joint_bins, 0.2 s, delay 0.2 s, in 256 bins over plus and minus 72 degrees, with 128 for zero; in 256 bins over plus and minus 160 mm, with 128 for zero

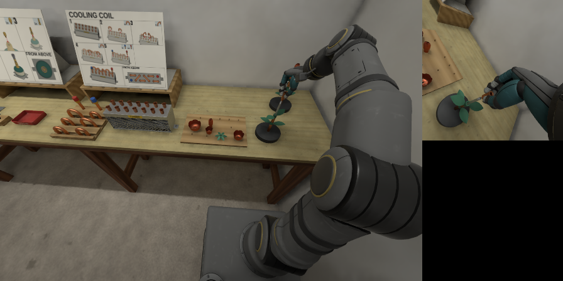R joints 10 1 -7 87 23 62 -40, 491 -56 219, 0 0 -100, 95 30 0, 5, tips 13 30 105, 21 46 106, 6 48 105. Torso joints 382. Camera 14 164 547, 61 5 -79, 8 -100 0

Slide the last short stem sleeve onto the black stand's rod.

128 129 128 128 130 128 127 0 128 128 128 128 128 128 128 128 128 128
